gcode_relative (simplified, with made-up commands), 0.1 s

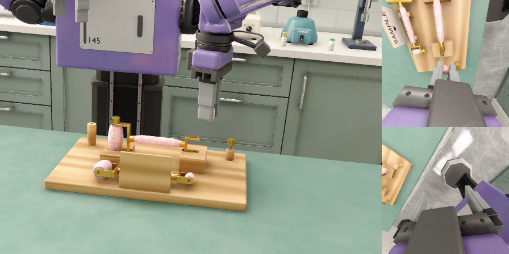R 290 -83 255, 0 0 -100, -72 -70 0, 94. L 558 252 132, -1 0 -100, -94 33 1, 18. Camera 1467 230 437, -94 -1 -35, -4 100 7

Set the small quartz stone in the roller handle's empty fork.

T2 G91 G1 X0.7 Y0.4 Z-13.5 A0.4 B-0.2 C3.7 S0.0
